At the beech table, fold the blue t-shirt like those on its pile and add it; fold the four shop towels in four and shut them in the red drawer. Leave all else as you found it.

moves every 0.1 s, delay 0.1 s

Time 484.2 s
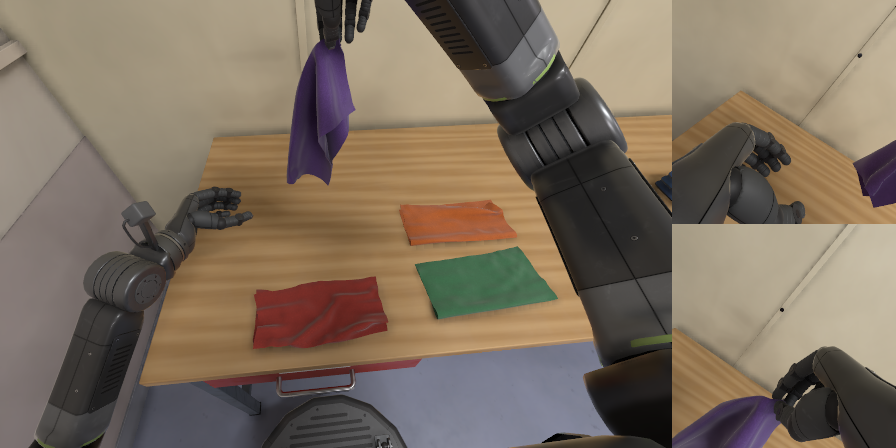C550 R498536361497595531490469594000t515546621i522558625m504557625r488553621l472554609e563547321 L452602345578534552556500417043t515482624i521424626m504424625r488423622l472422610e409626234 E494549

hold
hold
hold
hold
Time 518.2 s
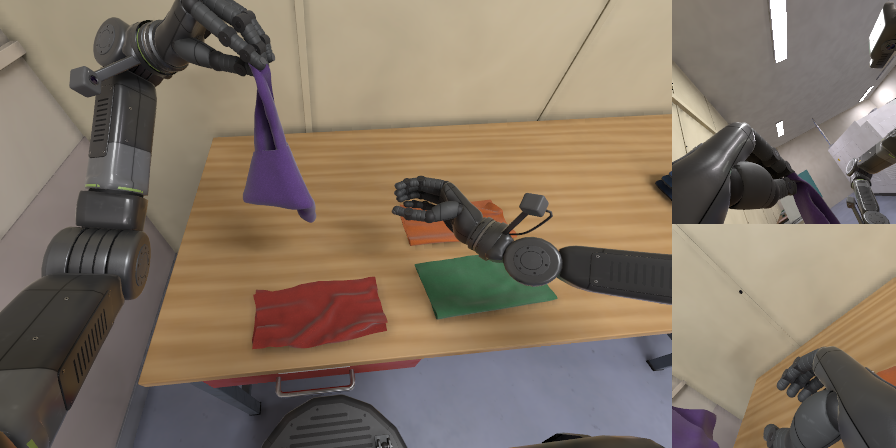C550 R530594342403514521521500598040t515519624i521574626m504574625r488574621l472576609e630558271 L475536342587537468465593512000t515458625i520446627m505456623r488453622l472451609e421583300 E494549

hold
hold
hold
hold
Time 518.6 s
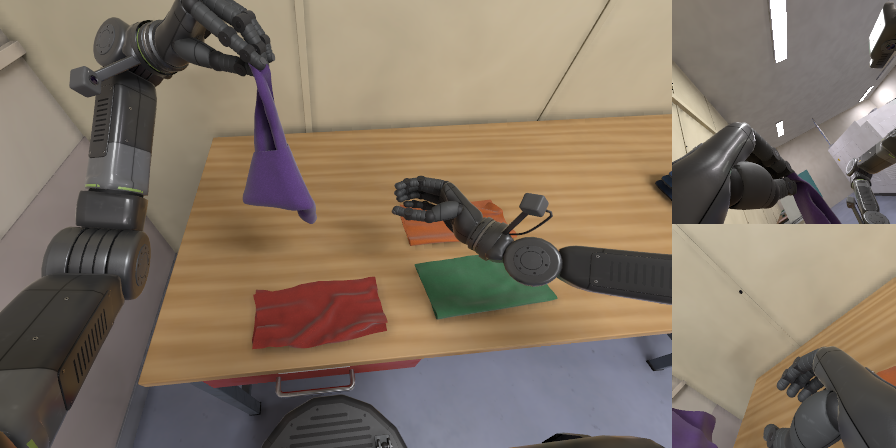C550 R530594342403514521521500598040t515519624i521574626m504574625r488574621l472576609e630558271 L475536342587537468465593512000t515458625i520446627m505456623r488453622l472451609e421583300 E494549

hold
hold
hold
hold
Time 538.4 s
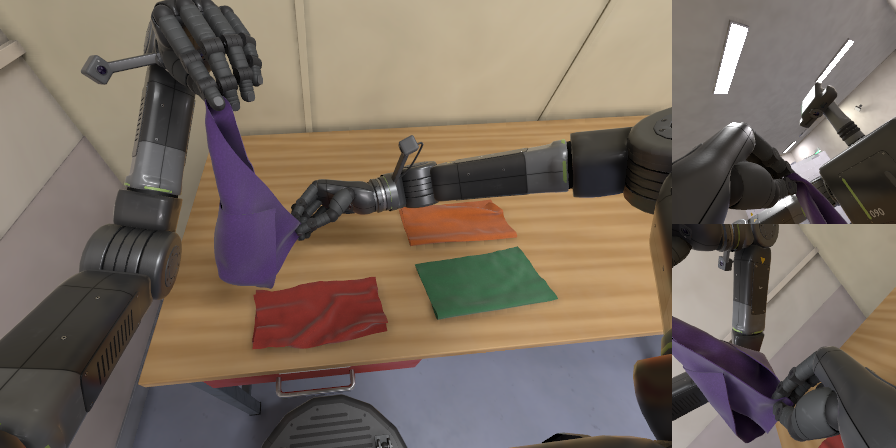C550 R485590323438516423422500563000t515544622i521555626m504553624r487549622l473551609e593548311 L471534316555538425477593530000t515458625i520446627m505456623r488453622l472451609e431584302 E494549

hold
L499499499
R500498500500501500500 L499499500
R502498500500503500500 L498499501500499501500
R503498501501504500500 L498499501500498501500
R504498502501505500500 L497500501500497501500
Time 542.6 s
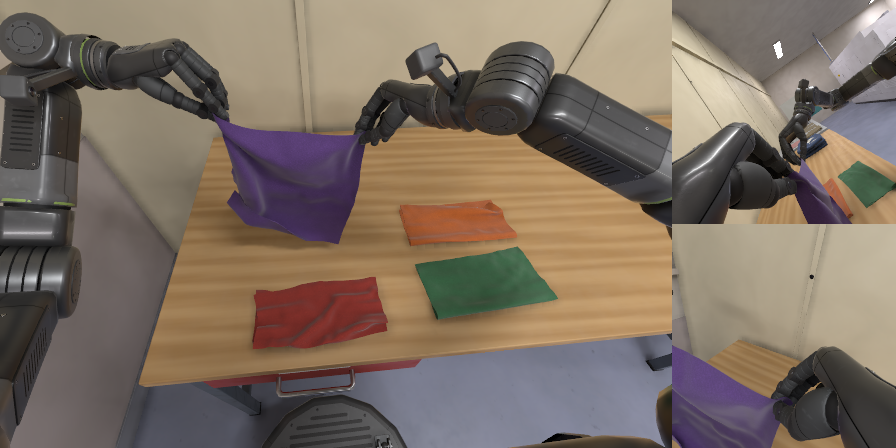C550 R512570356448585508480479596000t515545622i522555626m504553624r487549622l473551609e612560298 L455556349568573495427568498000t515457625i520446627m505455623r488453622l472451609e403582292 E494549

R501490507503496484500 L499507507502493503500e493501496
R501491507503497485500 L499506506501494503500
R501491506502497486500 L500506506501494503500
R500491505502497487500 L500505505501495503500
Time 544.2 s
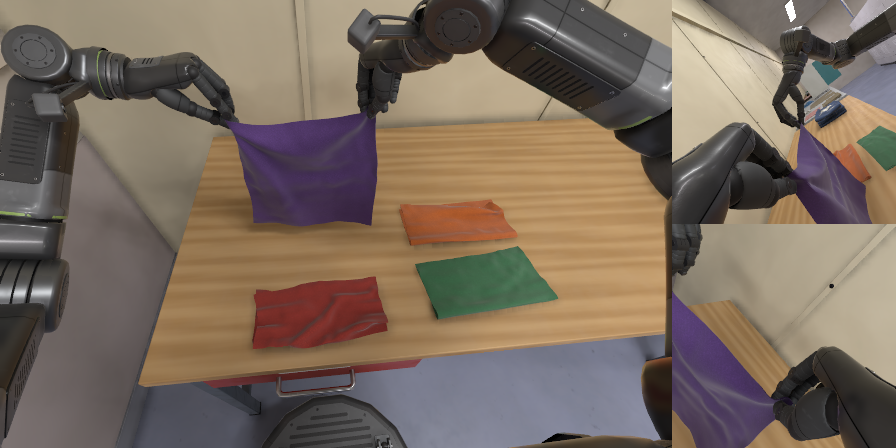C550 R514563363494599513460486591000t515545622i522555626m504553624r487549622l473551609e598544309 L455563357560579512422561485000t515457625i520446627m505455623r488453622l472451609e399584289 E494549

hold
hold
hold
R501499499
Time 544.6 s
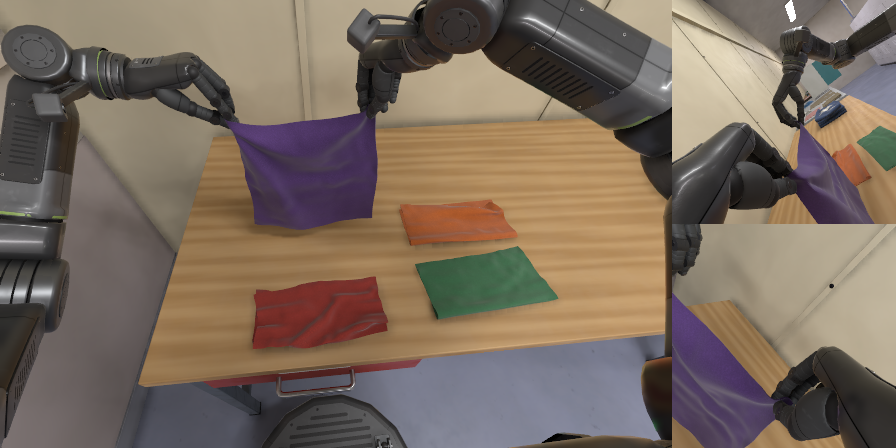C550 R514563363494599513460486591000t515545622i522555626m504553624r487549622l473551609e598544309 L455563357560579511423562485000t515457625i520446627m505455623r488453622l472451609e399584289 E494549

R502499499 L501498499
hold
L501499499
hold
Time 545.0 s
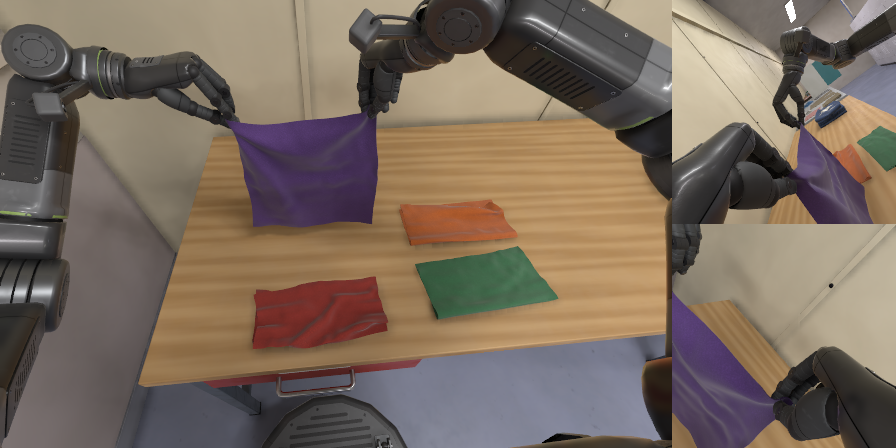C550 R515563363494599513460486591000t515545622i522555626m504553624r487549622l473551609e598544309 L455563357560579511423562485000t515457625i520446627m505455623r488453622l472451609e400584289 E494549

R500499499500500499500
hold
hold
hold
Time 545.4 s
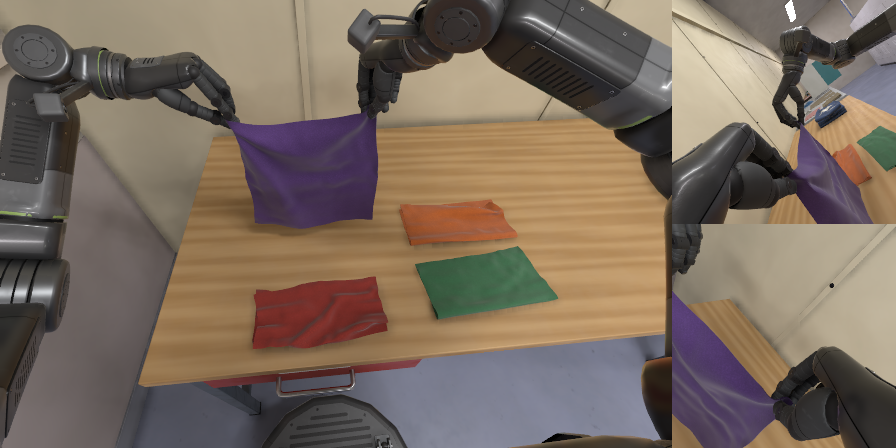C550 R515563363494599513460486591000t515545622i522555626m504553624r487549622l473551609e598544309 L455563357560579511423562485000t515457625i520446627m505455623r488453622l472451609e400584289 E494549

hold
hold
hold
hold
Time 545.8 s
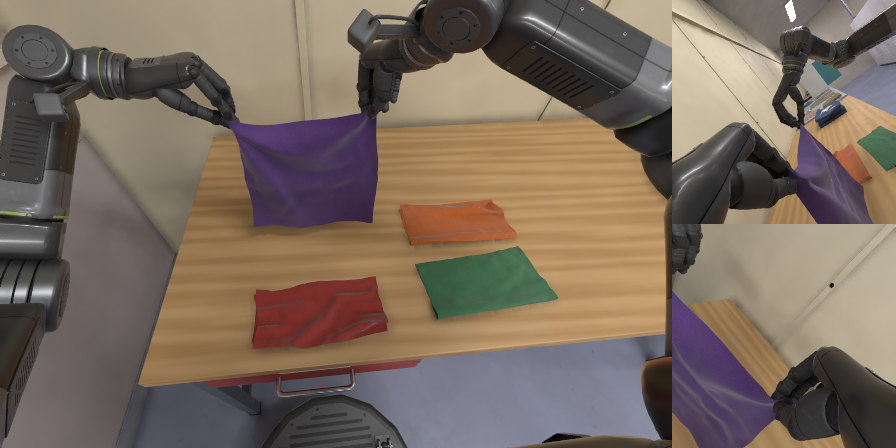C550 R515563363494599513460486591000t515545622i522555626m504553624r487549622l473551609e598544309 L455563357560579511423562485000t515457625i520446627m505455623r488453622l472451609e400584289 E494549

hold
hold
hold
hold
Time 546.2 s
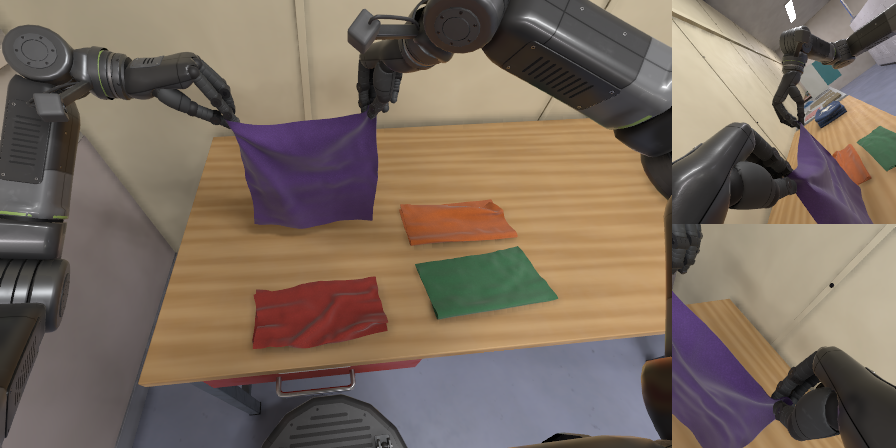C550 R515563363494599513460486591000t515545622i522555626m504553624r487549622l473551609e598544309 L455563357560579511423562485000t515457625i520446627m505455623r488453622l472451609e400584289 E494549

hold
hold
hold
R501499500500500501500 L500499501
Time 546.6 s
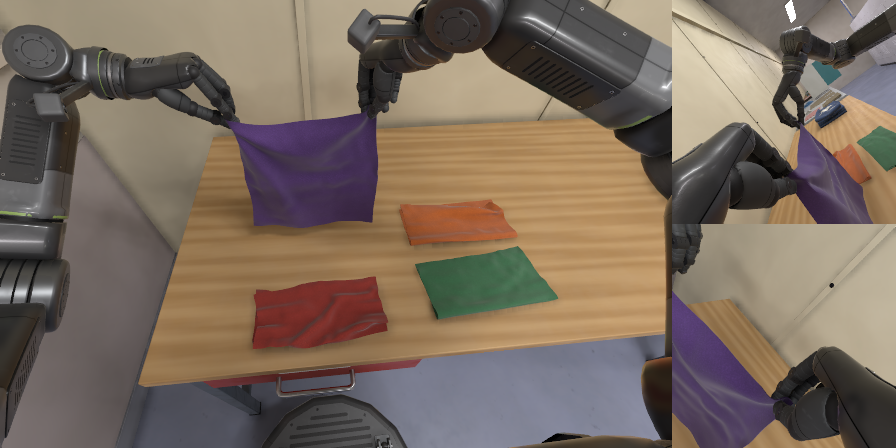C550 R515563363494599513460486591000t515545622i522555626m504553624r487549622l473551609e598544309 L455563357560579511423562485000t515457625i520446627m505455623r488453622l472451609e400584289 E494549

R501499502 L500499502
R501500505 L500499505
R500501508 L500500508
R499502512 L498501511
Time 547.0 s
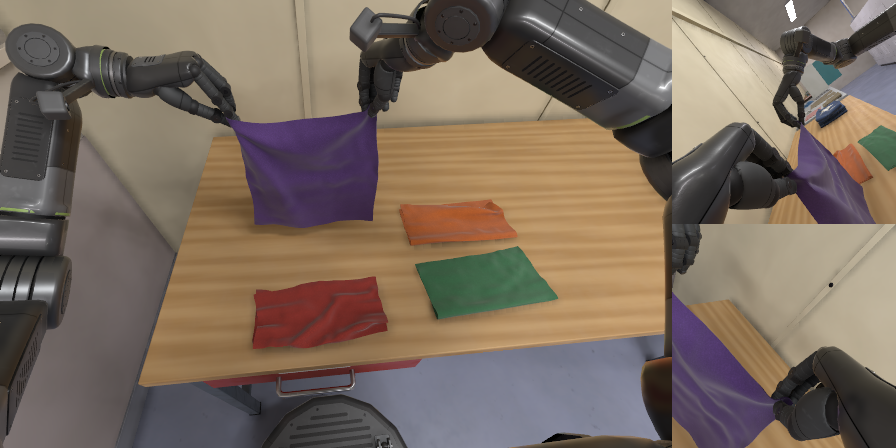C550 R515563365494599513460486591000t515545622i522555626m504553624r487549622l473551609e598544309 L455563359561579511423562485000t515457625i520446627m505455623r488453622l472451609e400583290 E494549

R499503515 L498502513
R498504517 L498503515
R498505518 L498504517
R499507519 L497506517
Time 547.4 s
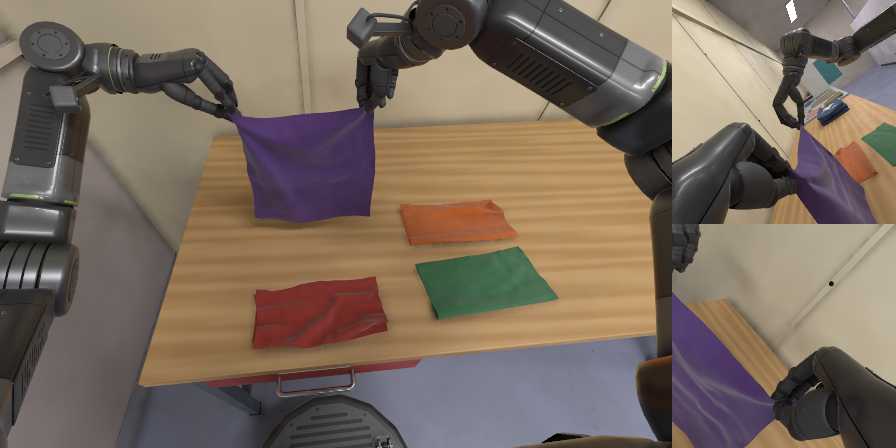C551 R514565371494599512460486591000t515545622i522555626m504553624r487549622l473551609e595545310 L454565365561579511423562485000t515457625i520446627m505455623r488453622l472451609e403580293 E494549

R499509519 L497507516
R499511517 L497509515
R499512515 L498511514
R499514511 L499513510
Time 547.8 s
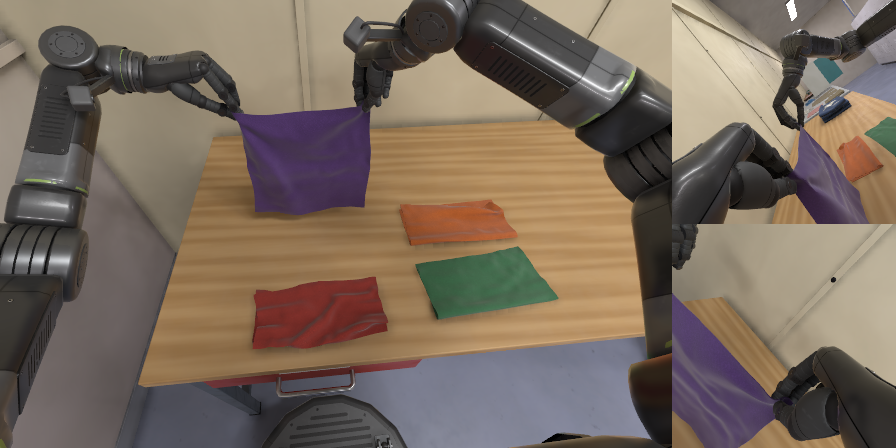C551 R514569379494599512460486591000t515545622i522555626m504553624r487549622l473551609e592548312 L453568372561579511423562485000t515457625i520446627m505455623r488453622l472451609e406577296 E494549

R499516507 L499514506
R500517502500500499500 L500516500500499501500
R501519497499500499500 L500518496
R501521490498500499500e504507498 L501520490500500501500
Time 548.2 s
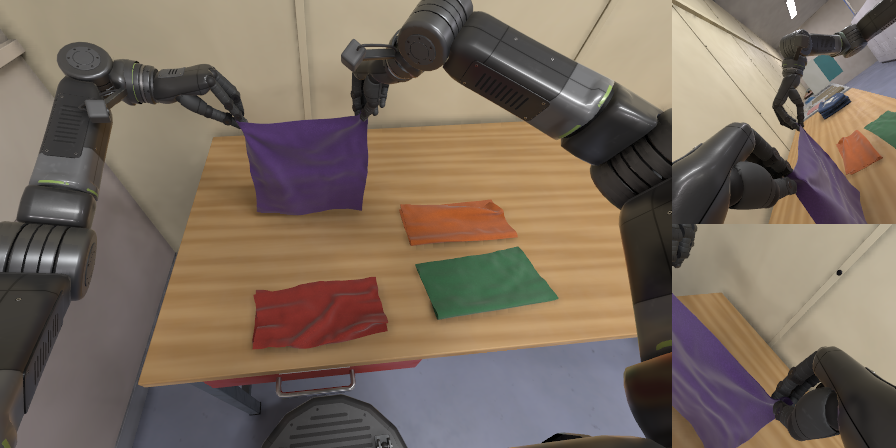C551 R513576382494599512460487591000t515545622i522555626m504553624r487549622l473551609e591551313 L453575374560579512422561485000t515457625i520446627m505455623r488453622l472451609e408577297 E494549

R501522486498500499500e507507496 L501522486500500501500
R501521484 L502521483
R502519483499500499500 L502519482499500501500
R502517482 L502517482499500501500
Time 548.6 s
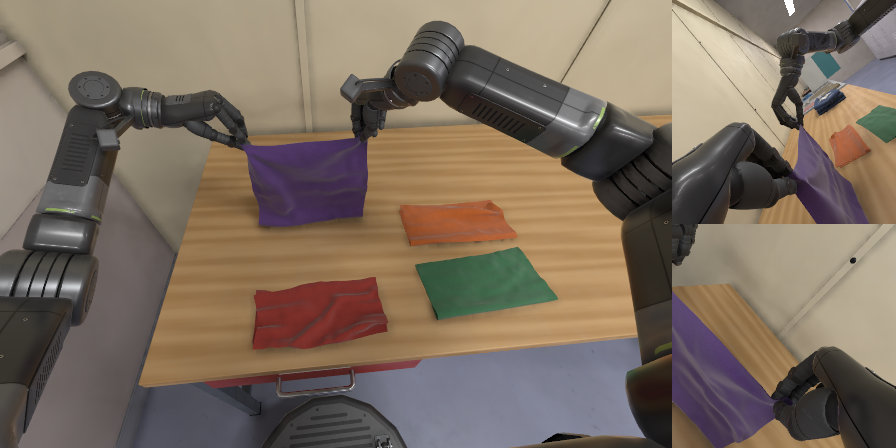C550 R514586377495599510460489591000t515545622i522555626m504553624r487549622l473551609e593554312 L453584369559580512422560485000t515457625i520446627m505455623r488453622l472451609e406585292 E494549

R502517481499500500500 L502516481500500502500
R502516479498500500500 L502515479
R503515478 L503515477
R502514477499500499500 L502515477499501501500e489515481
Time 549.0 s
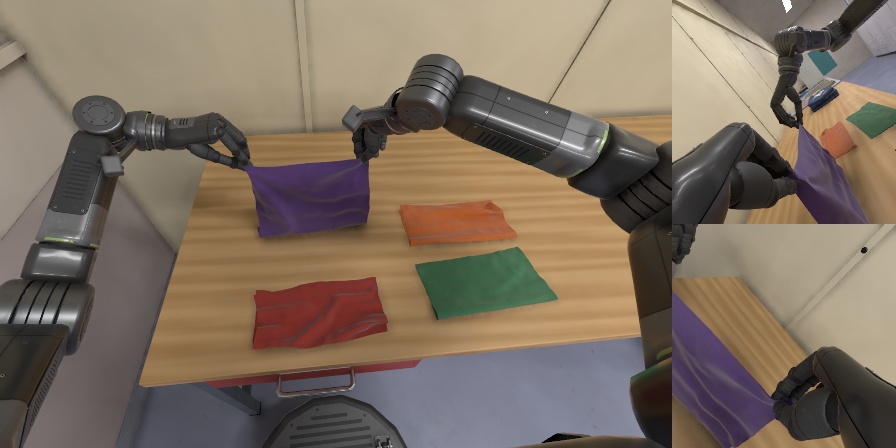C550 R515593369496600508460491591000t515545622i522555626m504553624r487549622l473551609e597558309 L454591361557581512420558484000t515457625i520446627m505455623r488453622l472451609e403593285 E494549

R502515477499500499500 L502514477
R502514478 L502514478
R503513479e507504494 L503514478500500501500
R503514478499501500500e507503494 L503514478
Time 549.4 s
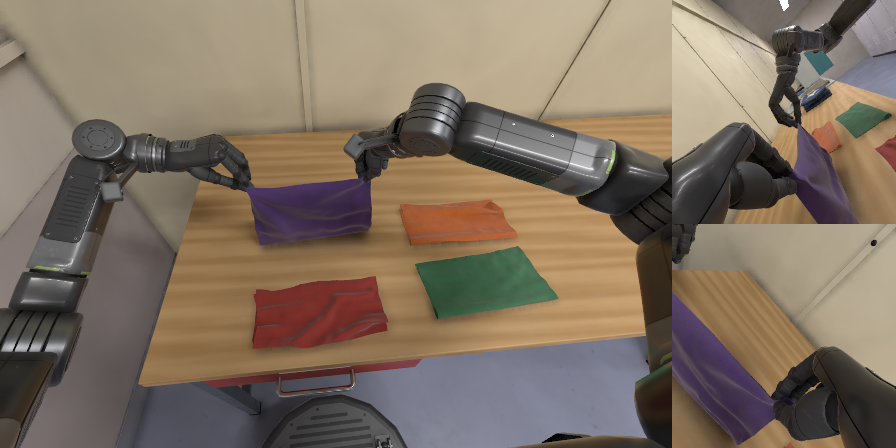C550 R516598361497600507460492591000t515545622i522555626m504553624r487549622l473551609e600561307 L455597353556582510420557484000t515457625i520446627m505455623r488453622l472451609e399599278 E494549

R502514477 L503513478
R502513477500501500500 L502513478
R502513478 L502513478500500501500
R503513478500501500500 L502513478
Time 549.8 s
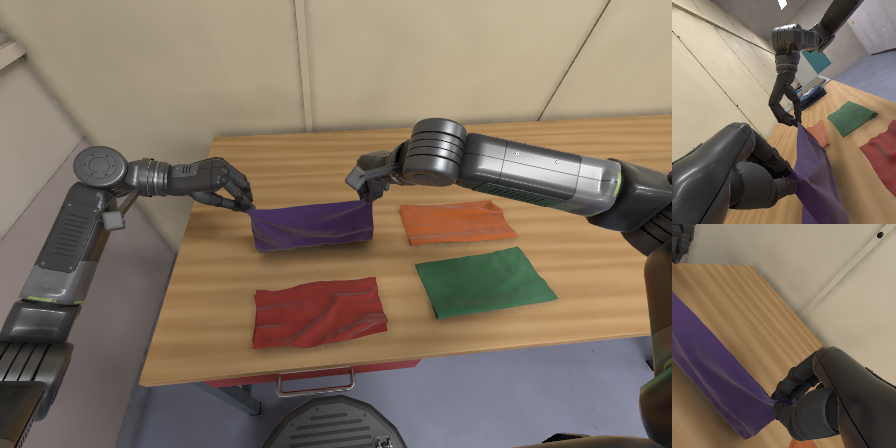C550 R516605352497600507461492592000t515545622i522555626m504553624r487549622l473551609e604563304 L456603344556582511419557484000t515457625i520446627m505455623r488453622l472451609e396604270 E494549

R503513477 L502513478
R502512477500501500500 L503513478
R502511478500501500500 L502512478
R502510479 L502511479499500501500
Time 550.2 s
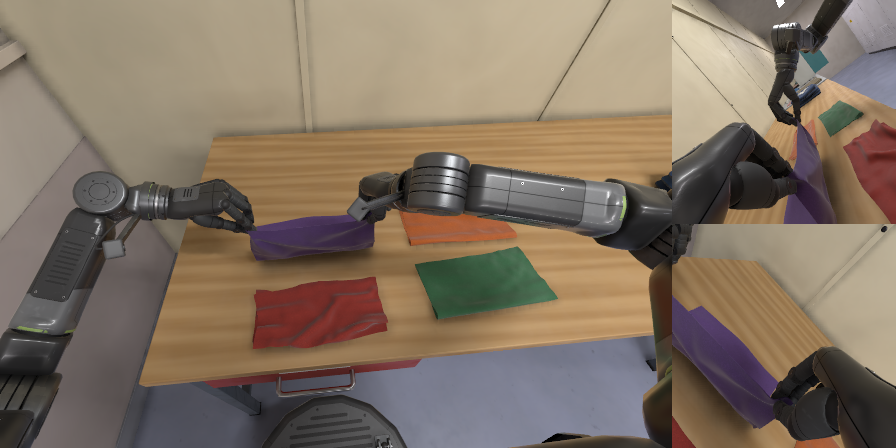C550 R517610343497600507462492592000t515545622i522555626m504553624r487549622l473551609e606567302 L457609336555583511419556484000t515457625i520446627m505455623r488453622l472451609e394608261 E494549

R502509480499501499500 L502509481
R502508483 L502508483
R502507485500501500500e501501498 L502507485
R501506487 L502506487
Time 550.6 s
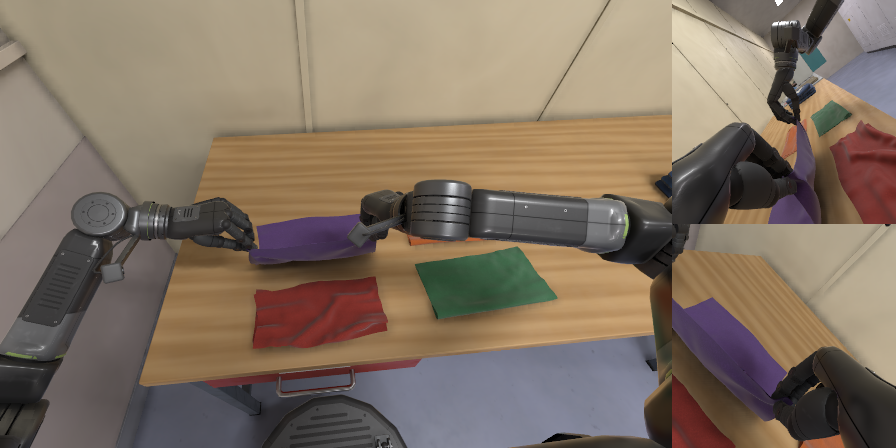C550 R518614336497600506463493593000t515545622i522555626m504553624r487549622l473551609e607569300 L457613329554584510418555484000t515457625i520446627m505455623r488453622l472451609e392610254 E494549

R501504489 L501505489
R501503491 L501504491500501501500
R502503492 L501503493
R501502494 L501502495
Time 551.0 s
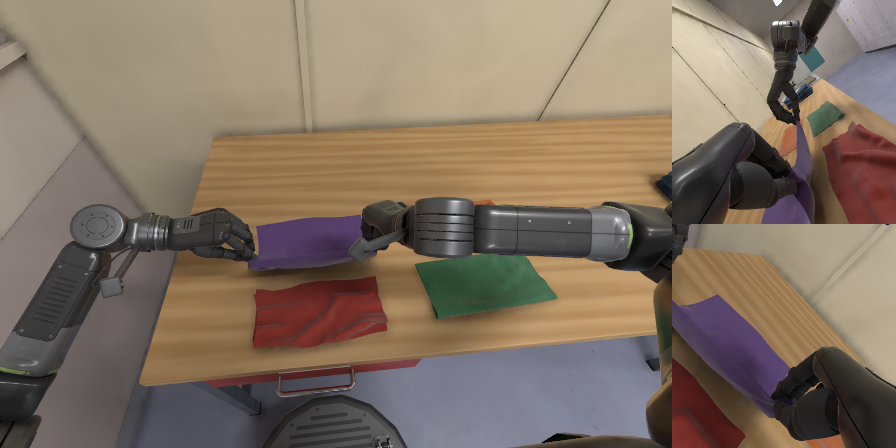C550 R518616332497600507464492593000t515545622i522555626m504553624r487549622l473551609e608570299 L458615325554584510418554484000t515457625i520446627m505455623r488453622l472451609e391611250 E494549

R501501497500501500500 L500500497
L500499498
R500499499
hold
hold
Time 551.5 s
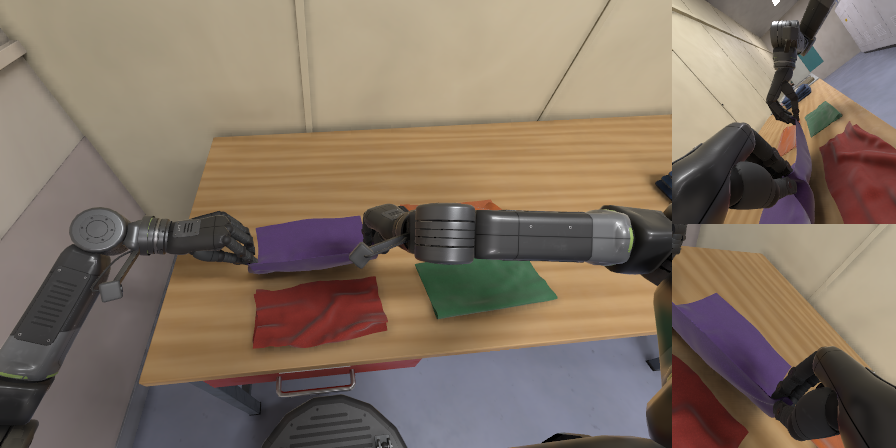C550 R519617331497600507465493593000t515545622i522555626m504553624r487549622l473551609e608571299 L458615323553584510418554484000t515457625i520446627m505455623r488453622l472451609e391611248 E494549

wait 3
R500500500 L500500501
hold
hold
R500499500
hold
hold
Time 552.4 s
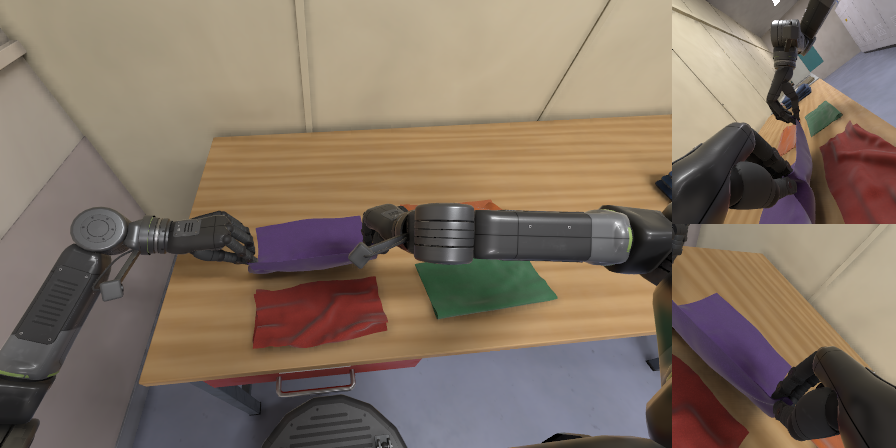C550 R518617331497600507465493593000t515545622i522555626m504553624r487549622l473551609e608571299 L458616324553584510418554484000t515457625i520446627m505455623r488453622l472451609e391611249 E494549

R500499501 L500499501
R500499502 L500499503
R500499505501500501500 L499499505
R500500508502500501500 L499499507
R499500511502501501500 L498499510
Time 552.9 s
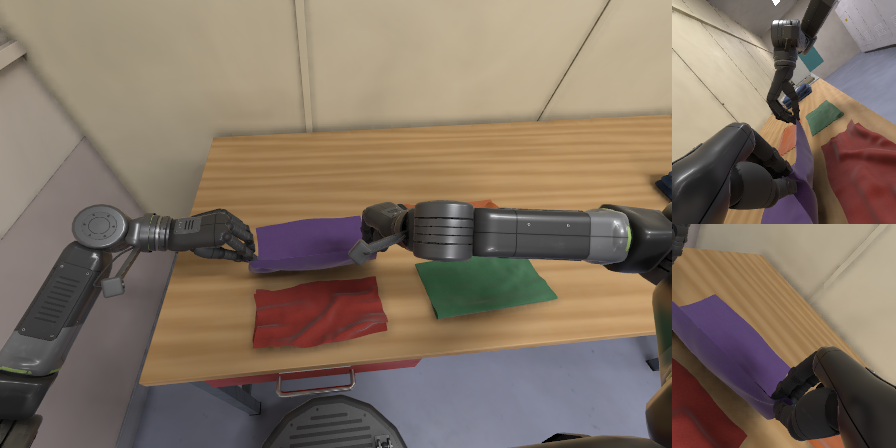C550 R518617332496600508465492593000t515545622i522555626m504553624r487549622l473551609e608571299 L457616325553584510418554484000t515457625i520446627m505455623r488453622l472451609e391611250 E494549

R498500514502501501500 L498499513500500501500
R498499517503501501500 L497499517
R498499519504500501500 L497500519500499501500
R497500521504500501500 L497500520
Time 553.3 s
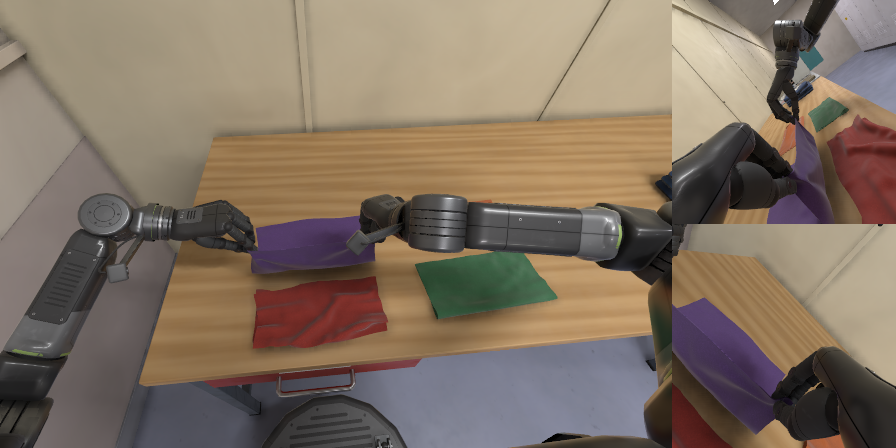C550 R518617339495599511466488593000t515545622i522555626m504553624r487549622l473551609e607571300 L456616331553584510417554484000t515457625i520446627m505455623r488453622l472451609e393611254 E494549

R497501522504501501500 L497500520500500501500
R497502521504501501500 L496501521500500502500
R497503521504501501500e496503503 L496503521
R497506521504502502500e495503503 L497506521
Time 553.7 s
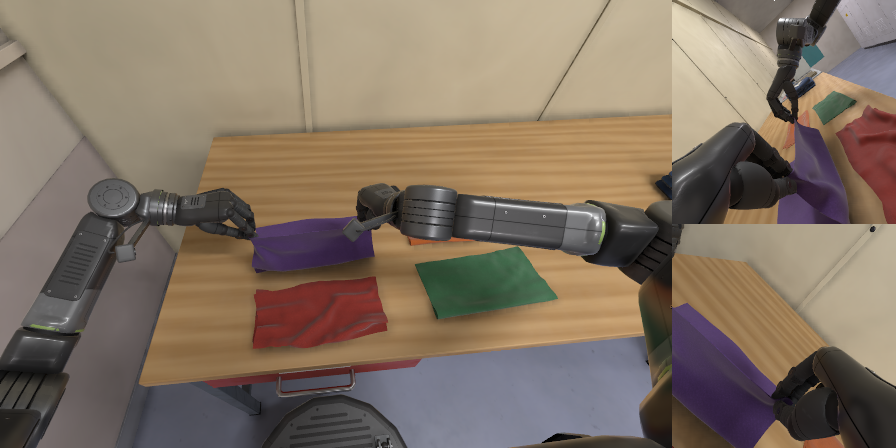C550 R516618348494599516467483593000t515545622i522555626m504553624r487549622l473551609e605573301 L455617340551585509416552484000t515457625i520446627m505455623r488453622l472451609e395609262 E494549

R498508521505502502500e494505503 L497508521500500501500
R498510520505502502500 L497510520500500502500
R498511519504501501500 L497511519
R498512518504501501500 L497512519501499502500
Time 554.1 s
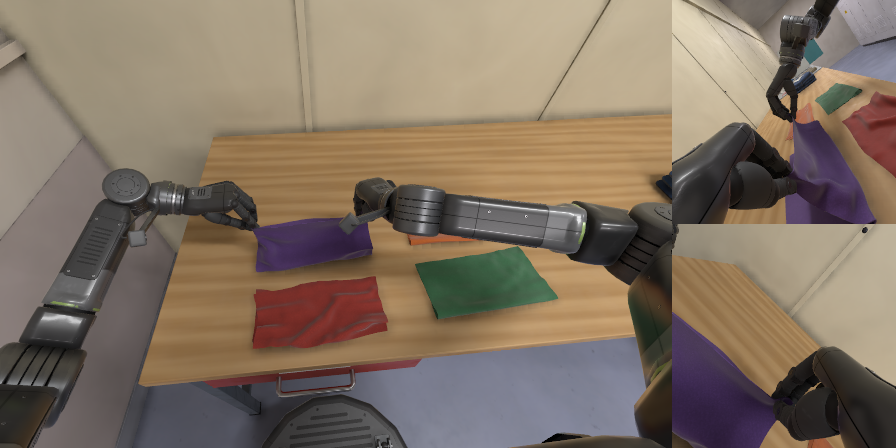C550 R515621357492597522469477592000t515545622i522555626m504553624r487549622l473551609e603574302 L454620348550586509415551483000t515457625i520446627m505455623r488453622l472451609e399607269 E494549

R498512517505502501500 L497513518500499502500
R498513515505502502500 L497513516500500502500
R498514515505502502500 L498515516500500502500
R498516514504502501500 L498516515500500502500
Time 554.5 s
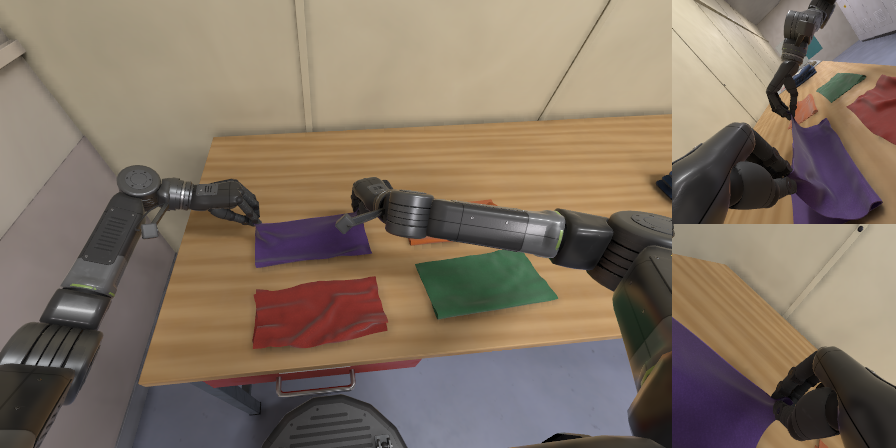C550 R514627364491596528472471591000t515545622i522555626m504553624r487549622l473551609e600579302 L452626356548587509414549483000t515457625i520446627m505455623r488453622l472451609e403605275 E494549

R498517514504502501500 L498517514500500502500
R498517512504502501500 L498517512500500502500
R499516510503502501500e493509500 L498517511500500502500
R500515508503502501500e493507500 L498515509
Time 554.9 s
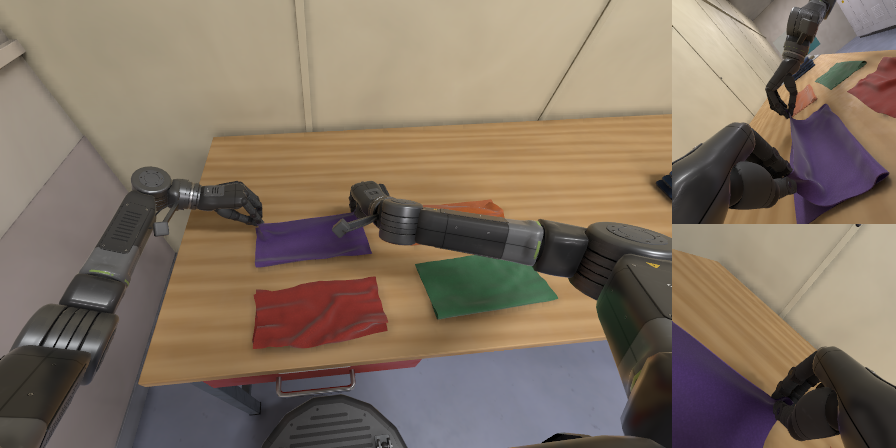C550 R513634370491594533475466590000t515545622i522555626m504553624r487549622l473551609e597584302 L451634362546588508413547483000t515457625i520446627m505455623r488453622l472451609e407603280 E494549

R500513507 L499513507
R500511505502502501500 L499511504501500501500
R500508503 L500509503
R500505502 L499505502500500501500
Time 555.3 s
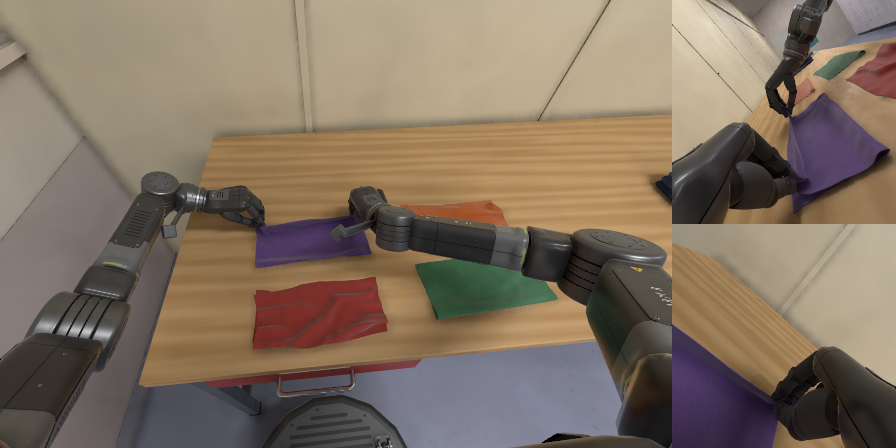C550 R513640373490593536477463590000t515545622i522555626m504553624r487549622l473551609e594587302 L451640365545589509413546483000t515457625i520445627m505455623r488453622l472451609e411601284 E494549

R500503501 L500503501
hold
hold
hold
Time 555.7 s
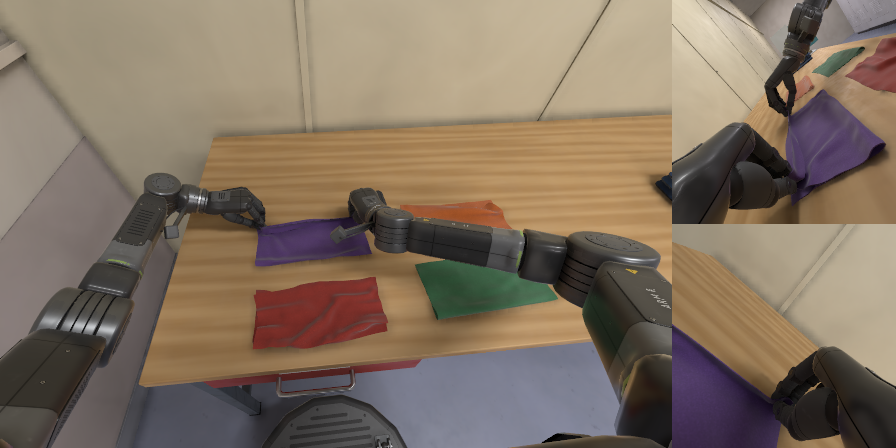C550 R513641374490593536478463590000t515545622i522555626m504553624r487549622l473551609e594589302 L451641365545589508413546483000t515457625i520445627m505455623r488453622l472451609e412601285 E494549

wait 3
L499499498
hold
hold
L500498499
hold
hold
R500499500 L500499499
hold
R500498501t501510496i499490496m500499500r500502500l499502500 L499499500t502483493i500514495m500498500r500498500l500497501
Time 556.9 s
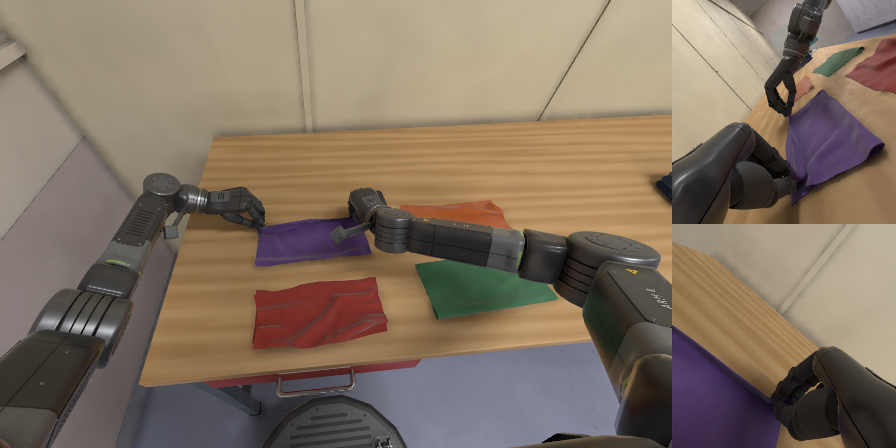C550 R513641374490593536478463590000t515545622i522555626m504553624r487549622l473551609e594589302 L451641365545589508413545483000t515457625i520445627m505455623r488453622l472451609e412601285 E494549

R500498502t500499500i499497498m500502501r500506500l499506500 L499499501t501493497i501508497m499496501r500497500l500496501
R500497502t500489502i499505499m500507501r500511500l499511500 L499498502t500506499i501498499m499488502r500493499l500491500
R500497502t500490502i499502499m500505501r500507500l500506500 L498496502t500502499i500503498m500494502r500496500l500496500
R501495502t500485502i499508500m500509501r500509500l500508500 L497494502t499508500i499497498m500491502r500492500l499493500
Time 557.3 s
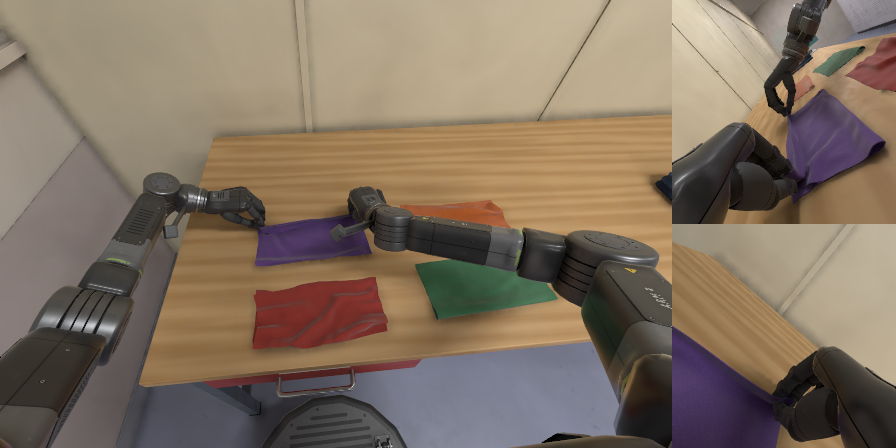C550 R513641374490593536477463590000t515544622i522556626m504554624r487553621l472555609e593588302 L450641366545589508413546483000t516457625i522445627m504453623r488451622l472448610e412600286 E494549

R500493502499500499500t500494501i500504501m500503501r500504500l501504500 L496494502t500504500i500499499m500497501r500496501l500497500
R501490502498500499500t500492500i500508500m500507500r500508500l500508500 L495492501t500508500i500492499m500492500r500492500l501493500
R501488502497499499500t500499500i500502500m500502500r500503500l500503500 L493490500t500502500i500497501m500497500r500497500l501497500
R503486501496494499500t500494500i500507500m500507500r500507500l500507500 L491487499t500507500i500493501m500493500r500493500l500492500
